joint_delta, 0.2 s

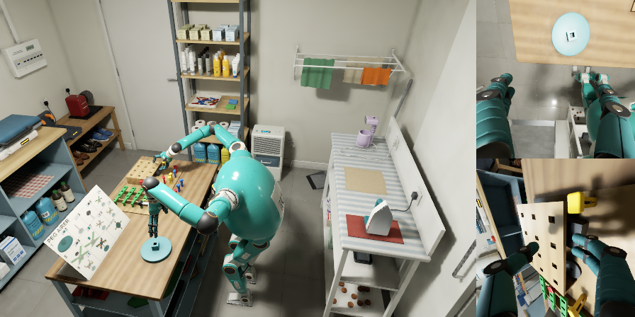R joints 95 74 -79 100 -130 52 66, 679 -278 912, 71 0 -70, -70 -1 -71, 51, tips 0 -35 145, 12 34 147, -12 33 147. L joints 69 126 -24 112 -52 102 -66, 320 420 1130, 0 0 -100, 0 -100 0, 126, tips 0 75 145, 12 -74 147, -12 -74 147. Torso joints 423. Base. Camera -258 1311 2201, 17 -80 -58, -98 -20 -2

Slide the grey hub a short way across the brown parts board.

R500500500500500501501501t500500500i500500500m500501500 B500500500
